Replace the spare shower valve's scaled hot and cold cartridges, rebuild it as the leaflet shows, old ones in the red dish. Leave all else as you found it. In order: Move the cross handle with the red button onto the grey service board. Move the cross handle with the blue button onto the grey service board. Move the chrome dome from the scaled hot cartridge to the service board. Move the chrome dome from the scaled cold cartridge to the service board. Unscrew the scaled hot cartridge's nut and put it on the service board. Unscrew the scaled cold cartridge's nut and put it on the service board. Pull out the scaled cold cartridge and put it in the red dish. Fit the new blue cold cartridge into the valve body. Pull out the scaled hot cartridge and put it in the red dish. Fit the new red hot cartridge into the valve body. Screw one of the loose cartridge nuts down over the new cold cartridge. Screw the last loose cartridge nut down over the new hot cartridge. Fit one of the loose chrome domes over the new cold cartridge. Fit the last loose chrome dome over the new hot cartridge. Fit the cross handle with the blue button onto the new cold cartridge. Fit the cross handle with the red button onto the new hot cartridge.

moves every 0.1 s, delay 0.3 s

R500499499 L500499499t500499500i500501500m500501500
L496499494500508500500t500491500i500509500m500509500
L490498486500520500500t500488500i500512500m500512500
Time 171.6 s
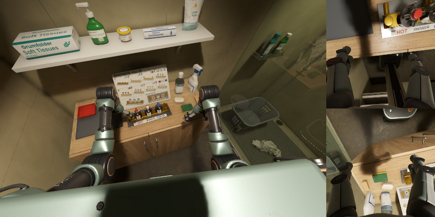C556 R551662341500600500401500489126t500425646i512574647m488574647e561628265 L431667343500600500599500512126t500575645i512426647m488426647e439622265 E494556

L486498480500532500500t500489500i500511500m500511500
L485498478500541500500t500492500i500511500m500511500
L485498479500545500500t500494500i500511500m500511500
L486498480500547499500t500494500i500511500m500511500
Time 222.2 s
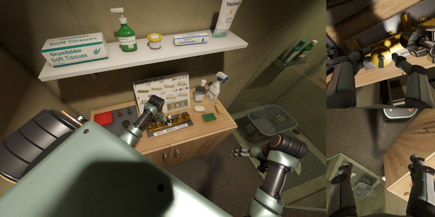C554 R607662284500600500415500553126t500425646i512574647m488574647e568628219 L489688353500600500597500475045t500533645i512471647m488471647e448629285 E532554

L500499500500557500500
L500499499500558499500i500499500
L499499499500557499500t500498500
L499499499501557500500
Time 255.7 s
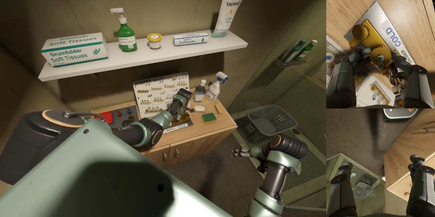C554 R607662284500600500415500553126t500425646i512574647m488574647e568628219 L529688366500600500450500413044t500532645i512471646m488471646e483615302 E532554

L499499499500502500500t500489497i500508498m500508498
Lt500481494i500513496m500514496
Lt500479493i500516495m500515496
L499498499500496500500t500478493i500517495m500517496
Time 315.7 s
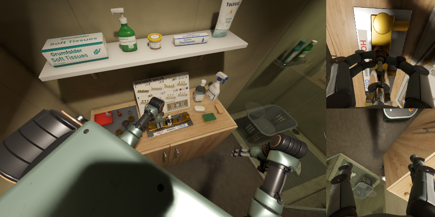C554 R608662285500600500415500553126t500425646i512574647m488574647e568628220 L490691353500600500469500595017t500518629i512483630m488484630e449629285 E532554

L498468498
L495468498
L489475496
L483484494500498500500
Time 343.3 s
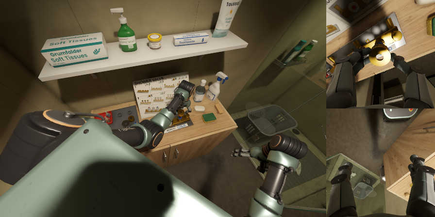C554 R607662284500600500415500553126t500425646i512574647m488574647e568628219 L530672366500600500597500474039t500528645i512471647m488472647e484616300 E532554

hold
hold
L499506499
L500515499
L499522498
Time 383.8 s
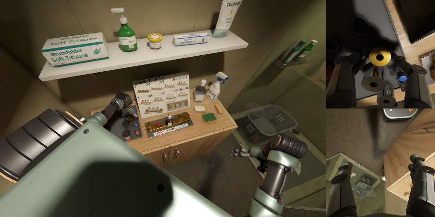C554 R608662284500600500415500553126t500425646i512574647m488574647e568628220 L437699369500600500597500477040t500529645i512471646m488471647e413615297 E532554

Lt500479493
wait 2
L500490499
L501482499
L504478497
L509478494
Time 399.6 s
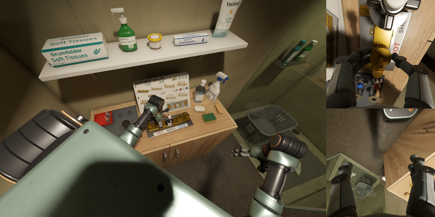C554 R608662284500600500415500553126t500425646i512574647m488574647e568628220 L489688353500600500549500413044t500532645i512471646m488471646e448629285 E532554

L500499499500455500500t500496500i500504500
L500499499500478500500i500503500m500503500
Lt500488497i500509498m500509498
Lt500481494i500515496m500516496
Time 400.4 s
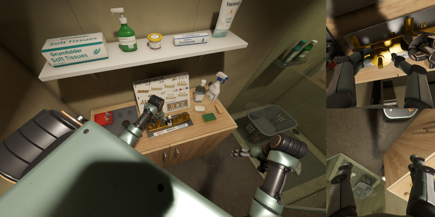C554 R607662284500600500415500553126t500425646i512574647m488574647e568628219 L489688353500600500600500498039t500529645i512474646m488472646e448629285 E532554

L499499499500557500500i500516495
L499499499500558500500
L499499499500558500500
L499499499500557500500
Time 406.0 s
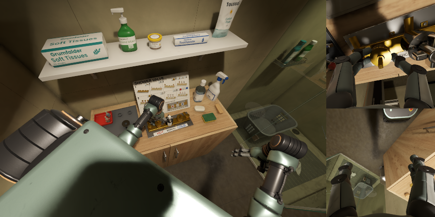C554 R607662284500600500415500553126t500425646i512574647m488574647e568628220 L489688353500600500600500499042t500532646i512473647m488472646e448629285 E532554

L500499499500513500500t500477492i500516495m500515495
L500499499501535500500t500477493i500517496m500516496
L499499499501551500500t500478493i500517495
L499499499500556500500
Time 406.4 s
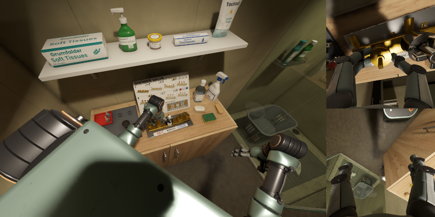C554 R607662284500600500415500553126t500425646i512574647m488574647e568628219 L489688353500600500600500496039t500529645i512473646m488473646e448629285 E532554

L499499500500557500500t500480494i500515496m500514496
L499499500500557500500t500478493i500517495m500516496
L499499500500557500500
L499499500500557500500
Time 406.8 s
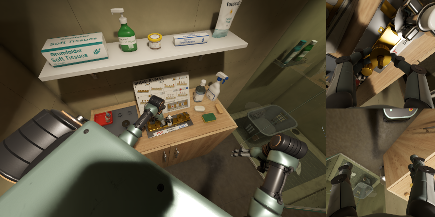C554 R607662284500600500415500553126t500425646i512574647m488574647e568628220 L489688353500600500571500429038t500529645i512473646m488473646e448629285 E532554

L499499500500557500500t500484496i500512497m500511497
L499499500500557500500t500495499i500503499m500503499
L499499500500554500500t500501500i500499500m500499500
L499499499500534499500t500502500i500498500m500498500
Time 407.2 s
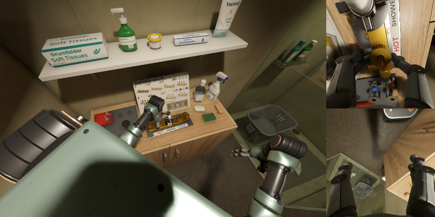C554 R607662284500600500415500553126t500425646i512574647m488574647e568628220 L489688353500600500494500400038t500529645i512474646m488474646e448629285 E532554

L499499499500509499500i500498500m500498500
L500499499500479500500
L500499499500455500500
L500499499500445500500
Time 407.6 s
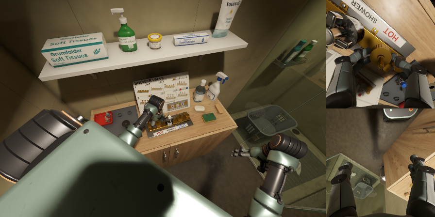C554 R607662284500600500415500553126t500425646i512574647m488574647e568628220 L489688353500600500438500422043t500532645i512471646m488472646e448629285 E532554

L500499499500443500500
L500499499500442500500
L500499499500444500500
L499499499500443500500
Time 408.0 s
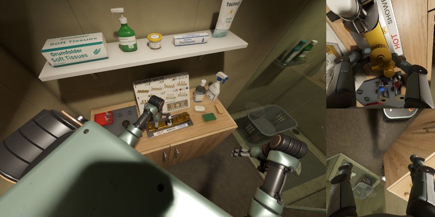C554 R608662284500600500415500553126t500425646i512574647m488574647e568628220 L489688353500600500498500400044t500532645i512471646m488471646e448629285 E532554

L499499499500442500500
L499499500500443500500
L500499500500442500500
L500499499500456500500i500505500m500504500
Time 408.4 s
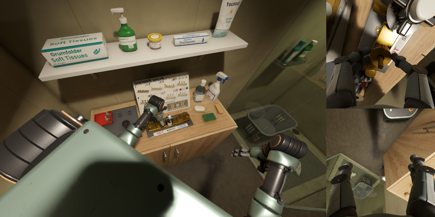C554 R607662284500600500415500553126t500425646i512574647m488574647e568628220 L489688353500600500573500432044t500532645i512471646m488471646e448629285 E532554

L500500499500478500500
Lm500504500
L500499499t500492499i500504499m500504499
Lt500484496i500510497m500510497
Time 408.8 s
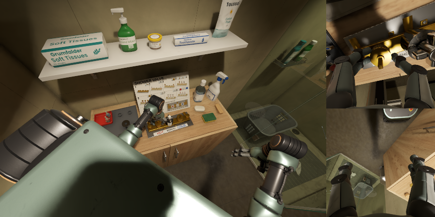C554 R608662284500600500415500553126t500425646i512574647m488574647e568628220 L489688353500600500600500498043t500532645i512473647m488472646e448629285 E532554

Lt500477493i500516495m500516495
L500499499500513500500t500479493
L499499499500535500500t500478493i500517495m500517495
L499499499500551500500
L499499499500557500500
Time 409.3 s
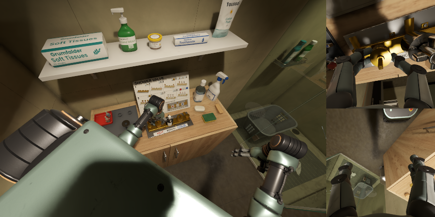C554 R608662284500600500415500553126t500425646i512574647m488574647e568628219 L489688353500600500600500498039t500530645i512474646m488473646e448629285 E532554

L499499499500557500500
L499499499500557500500
L499499499500558499500
L499499499500557499500
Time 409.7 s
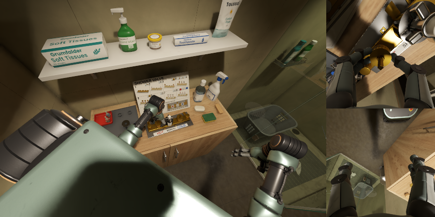C554 R607662284500600500415500553126t500425646i512574647m488574647e568628220 L489688353500600500578500438038t500529645i512474646m488473646e448629285 E532554

L499499499500558500500t500485496i500512497m500512497
L499499499501558500500t500495499i500504499m500503499
L499499500500553500500t500501500i500499500m500499500
L499499500500533500500t500502500i500498500m500498500
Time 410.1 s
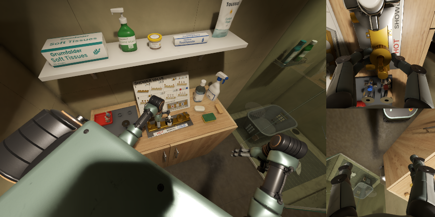C554 R607662284500600500415500553126t500425646i512574647m488574647e568628220 L489688353500600500505500400038t500529645i512474646m488473646e448629285 E532554

L499499500500509500500i500498500m500498500
L499499499500479500500
L500499499500455500500
L500499499500444500500
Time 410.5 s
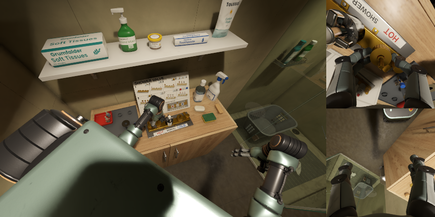C554 R607662284500600500415500553126t500425646i512574647m488574647e568628220 L489688353500600500439500421043t500532645i512472646m488472646e448629285 E532554

L500499499500442500500
L500499499500443500500
L500499499500443500500
L500499499500442500500
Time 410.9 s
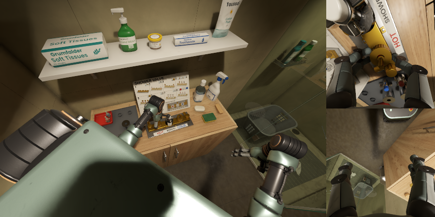C554 R608662284500600500415500553126t500425646i512574647m488574647e568628220 L489688353500600500487500401044t500532645i512471646m488471646e448629285 E532554

L499499499500443500500
L499499499500442500500
L499499499500442500500t500499500i500499500
L500499499500455500500t500500501i500505500m500504500
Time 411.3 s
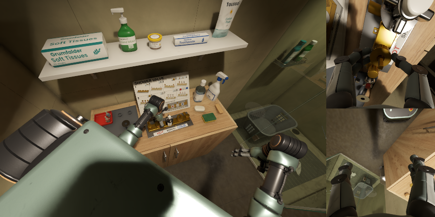C554 R608662284500600500415500553126t500425646i512574647m488574647e568628220 L489688353500600500573500432045t500532645i512471646m488470646e448629285 E532554

L500499499500479500500
Lt500501500m500504500
L500499499t500495499m500502500
Lt500486496i500508497m500508498
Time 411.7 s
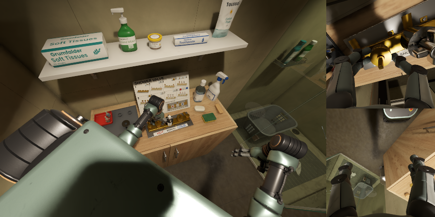C554 R608662284500600500415500553126t500425646i512574647m488574647e568628220 L489688353500600500600500493044t500532646i512471646m488471646e448629285 E532554

Lt500478493i500515495m500514496
L500499499501512500500t500478493i500516495m500516495
L500499499501535500500t500478493i500517495m500517495
L499499499500552500500
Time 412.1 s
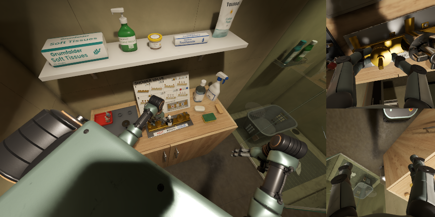C554 R608662284500600500415500553126t500425646i512574647m488574647e568628219 L489688353500600499600500498040t500530645i512473646m488473646e448629285 E532554

L499499499500557500500
L499499499500558500500
L499499499500558500500
L499499499500558500500
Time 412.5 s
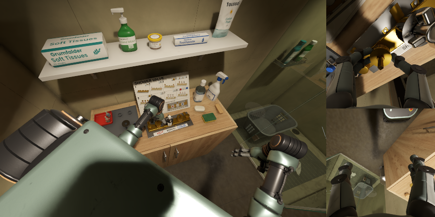C554 R608662284500600500415500553126t500425646i512574647m488574647e568628220 L489688353500600500585500447038t500529645i512474646m488474646e448629285 E532554

L499499499500558500500
L499499499500558500500
L499499499500558500500
L499499500500554500500
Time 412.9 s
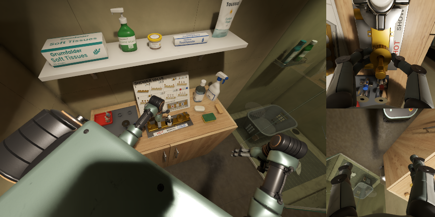C554 R607662284500600500415500553126t500425646i512574647m488574647e568628220 L489689353500600500515500401038t500529645i512474646m488474646e448629285 E532554

L499499500500533500500
hold
L499498500500502500500
hold
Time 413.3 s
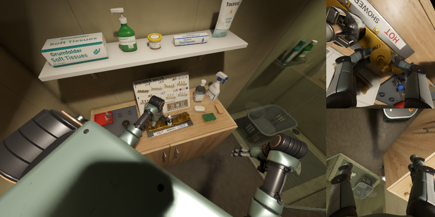C554 R607662284500600500415500553126t500425646i512574647m488574647e568628220 L489689353500600500440500420038t500529645i512474646m488474646e448629285 E532554

hold
Lt500484496i500513497m500512497
Lt500494499i500505499m500504499
Lt500501500i500499500m500499500
Lt500502500i500498500m500498500
hold
Lm500499500
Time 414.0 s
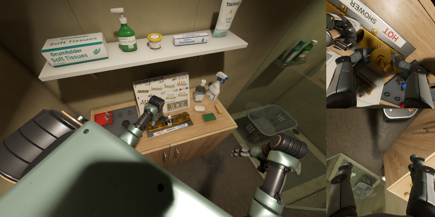C554 R607662284500600500415500553126t500425646i512574647m488574647e568628220 L489688353500600500437500422042t500531645i512472646m488472646e448629285 E532554

L500500499500496499500
L500500499500476500500
L500499498500455500500
L500499499500445500500
L499499499500444500500t500499499
L499499499500442500500
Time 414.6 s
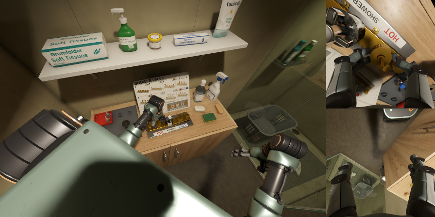C554 R608662284500600500415500553126t500425646i512574647m488574647e568628220 L489689353500600500449500414044t500532645i512471646m488471646e448629285 E532554

L500499499500442500500t500501500i500501500
L500499499500459500500i500504500m500504500
L500499499500483500500
Li500501500m500500501
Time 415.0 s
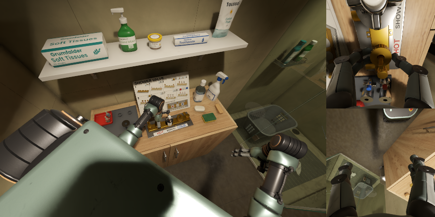C554 R607662284500600500415500553126t500425646i512574647m488574647e568628220 L489688353500600500529500404044t500532645i512471646m488471646e448629285 E532554

Lt500491499i500506499m500505499
Lt500482496i500512497m500512497
Lt500478493i500516495m500516495
L499499499500514500500t500480494
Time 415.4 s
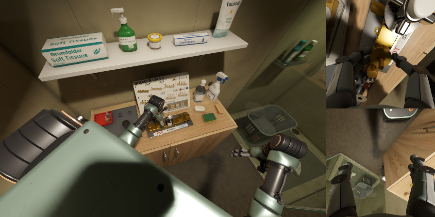C554 R608662284500600500415500553126t500425646i512574647m488574647e568628219 L489688353500600500562500421044t500534645i512473646m488472647e448629285 E532554

L499499499500532500500t500479494i500518495m500518495
L499499499501530500500
L499499499501514500500
Lt500479493
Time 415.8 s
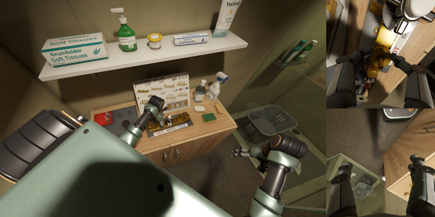C554 R607662284500600500415500553126t500425646i512574647m488574647e568628219 L489688353500600500555500417039t500530645i512474646m488473646e448629285 E532554

hold
Lt500481494i500516495m500516496
Lt500491498i500507498m500507498
Lt500501500i500499500m500499500
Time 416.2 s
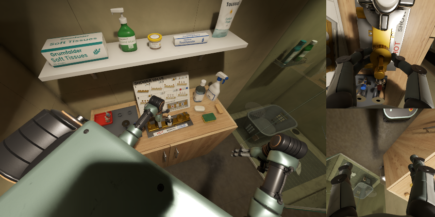C554 R607662284500600500415500553126t500425646i512574647m488574647e568628220 L489688353500600500531500405039t500530645i512474646m488473646e448629285 E532554

Lt500502500i500498500m500498500
Lt500503500i500497500m500497500
Lt500503500i500497500m500497500
hold
Lt500501500i500497500m500497500
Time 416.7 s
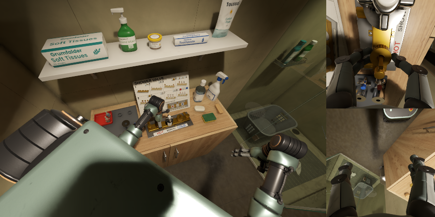C554 R607662284500600500415500553126t500425646i512574647m488574647e568628220 L489688353500600500531500405043t500532645i512472646m488471646e448629285 E532554

Lt500499500i500497500
Lt500499500
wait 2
L500488499
L500477499
L499470499
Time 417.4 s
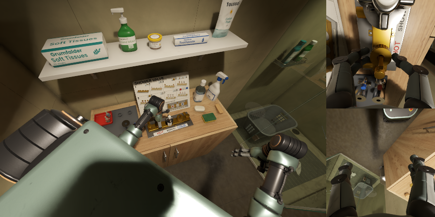C554 R608662284500600500415500553126t500425646i512574647m488574647e568628220 L489689353500600500531500405049t500534645i512467646m488467646e448629285 E532554

L498469499t500505500i500495500m500495500
L493475497499499500500t500510500i500490500m500490500
L486484495499498500500
L476493493500496500500m500494500
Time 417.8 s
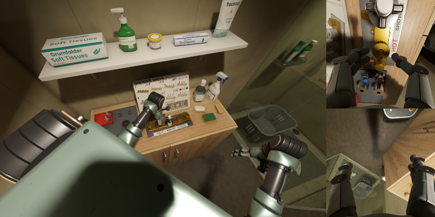C554 R607662284500600500415500553126t500425646i512574647m488574647e568628220 L489679353500600501531501405049t500534645i512467646m488467646e447629285 E532554

L468500492500494500500
L459505495500491500500
L452508498500488500500
L449511502500486499500
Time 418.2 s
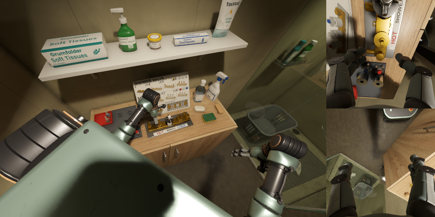C554 R607662284500600500415500553126t500425646i512574647m488574647e568628219 L482673351500600500535500406068t500543645i512458646m488458646e440628286 E532554

L446512504499484499500
L445512505499484500500
L447512505500485500500
L451512504501486500500
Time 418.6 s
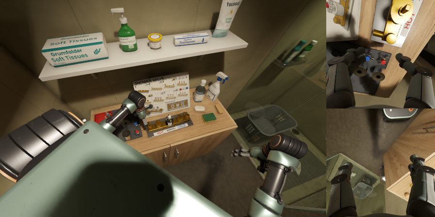C554 R608662284500600500415500553126t500425646i512574647m488574647e568628220 L462678351500600500552500414069t500543645i512458646m488458646e417621287 E532554

L455510504500489500500
L464507503500493500500
L474505502500496500500
L487502500501498500500
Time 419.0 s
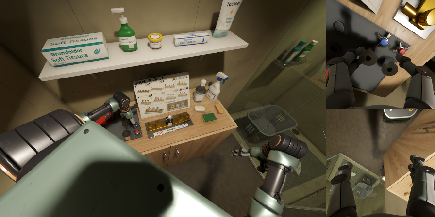C554 R608662284500600500415500553126t500425646i512574647m488574647e569628220 L440683354500600500569500428069t500543645i512458646m488457646e397606290 E532554

hold
hold
hold
hold
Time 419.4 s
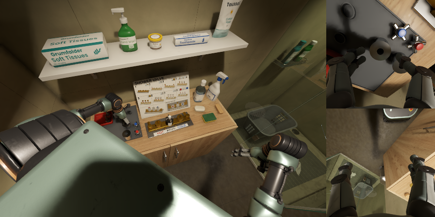C554 R608662284500600500415500553126t500425646i512574647m488574647e569628220 L430685355500600500573500432069t500543645i512458646m488457646e391597292 E532554

hold
L501499498
hold
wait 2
L500506499
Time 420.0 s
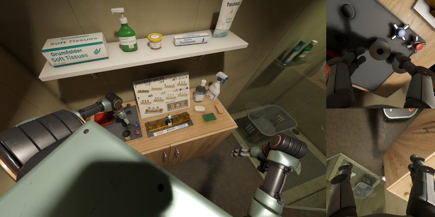C554 R608662285500600500415500553126t500425646i512574647m488574647e569628220 L430685355500600500573500432069t500543645i512458646m488457646e391598292 E532554

L500514499
L501517498
L501517498
L500514499
L500510499
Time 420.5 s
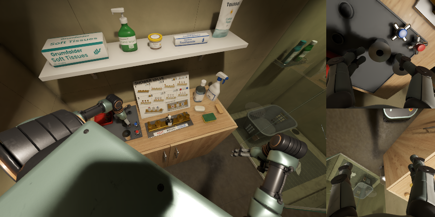C554 R608662285500600500415500553126t500425646i512574647m488574647e569628220 L430688355500600500573500432069t500543645i512458646m488457646e393601291 E532554

L500505499
hold
hold
Lt500495500i500504500m500504500
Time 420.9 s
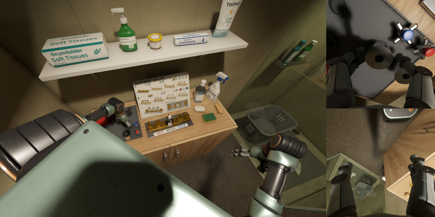C554 R608662285500600500415500553126t500425646i512574647m488574647e568628220 L431695355500600500573500432069t500543645i512458646m488457646e397606289 E532554

Lt500488500i500512500m500512500
Lt500488500i500512500m500512500
Lt500493500i500507500m500507500
Lt500496499i500502499m500502499
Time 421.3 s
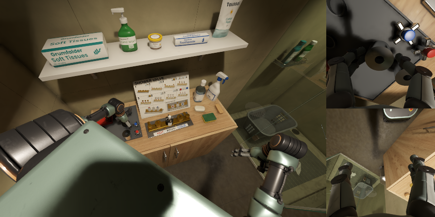C554 R608662285500600500415500553126t500425646i512574647m488574647e569628220 L430696355500600500573500432064t500541645i512460646m488459646e397607288 E532554

Lt500487497i500508498m500508498
Lt500479494i500515497m500515497
hold
Lt500478494i500518496m500518496
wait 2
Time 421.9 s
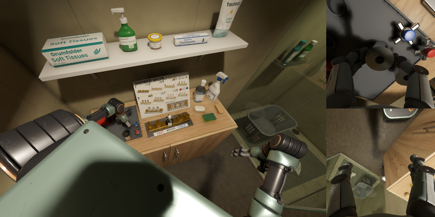C554 R608662285500600500415500553126t500425646i512574647m488574647e569628220 L430696355500600500573500432050t500533645i512466646m488466646e397607288 E532554

L501490499
L501481499
L503476498
L507475498
L515476497
L523478496499501500500
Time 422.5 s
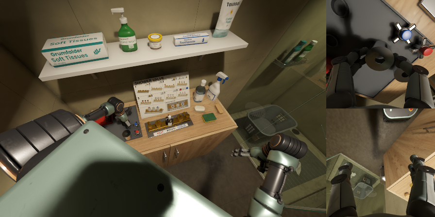C554 R608662284500600500415500553126t500425646i512574647m488574647e568628220 L431692355500600500573500432050t500533645i512466646m488466646e395604289 E532554

L533479496500503500500
L542480495500505500500
L548479493500507500500
L551479493500508500500
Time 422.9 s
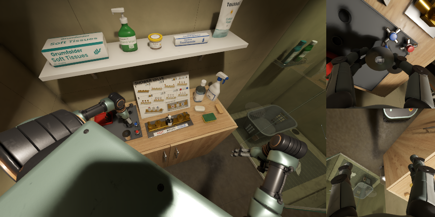C554 R608662285500600500415500553126t500425646i512574647m488574647e569628220 L437682354500600500573500431050t500533645i512466646m488466646e393600292 E532554

L549480494500508500500
L546482495500508500500
L544485497500509500500
L544487499500509500500
